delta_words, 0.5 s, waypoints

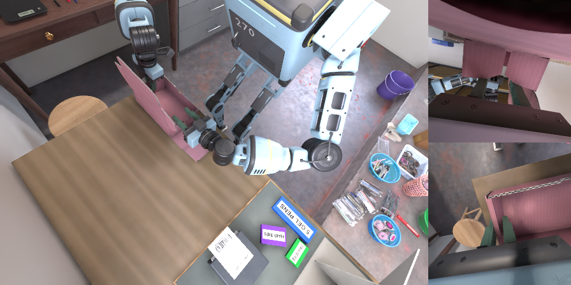R -152 646 554, -2 100 1, 70 2 -71, 15. L -25 622 412, -69 13 71, -72 0 -69, 45. Base. Camera 1448, 13 89 44, 99 -15 0

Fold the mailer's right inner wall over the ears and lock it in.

R left 3 down 6 away 3 tipaway 0 close 7 L down 10 near 1 tipnear 1 open 1 B500500500
